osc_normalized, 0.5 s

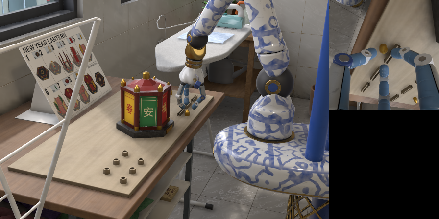R 342 -202 57, 9 -6 -99, 98 -19 10, 30, tips 0 -23 147, 20 11 147, -20 11 147. Base. Camera 187 1442 671, 14 -92 -36, -99 -16 3

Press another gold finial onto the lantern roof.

[0.002, -0.001, -0.155, 0.000, 0.000, 0.000, 0.75, 0.000, 0.051, 0.000, -0.025, -0.013, 0.000, 0.036, -0.020, -0.001, 0.000, 0.000, 0.000]
